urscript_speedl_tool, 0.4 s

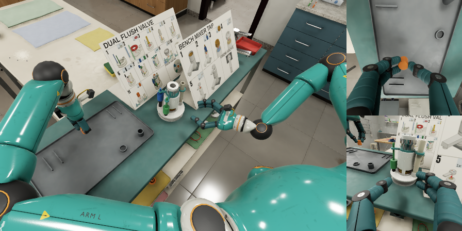R 136 578 451, -85 23 47, 45 -14 88, 50, tips 0 -34 146, 12 33 147, -12 34 147. L -277 560 347, 1 100 0, 73 0 -68, 13, tips 0 16 145, 12 -15 146, -12 -14 146. Base. Camera 666, 5 80 59, 100 -6 0

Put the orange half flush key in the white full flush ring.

speedl(in_tool([0.000, 0.000, 0.000, 0.00, 0.00, 0.00]), a=5) # right
rq_move(152) # right
set_thumb([0.000, 0.000, 0.000]) # right
set_index([0.000, 0.000, 0.000]) # right
set_middle([0.000, 0.000, 0.000]) # right
speedl(in_tool([0.255, 0.087, -0.105, 0.01, 0.00, 0.02]), a=5) # left
rq_move(255) # left
set_thumb([0.000, 0.000, 0.000]) # left
set_index([0.000, 0.000, 0.000]) # left
set_middle([0.000, 0.000, 0.000]) # left
set_base([0.000, 0.000, 0.000])
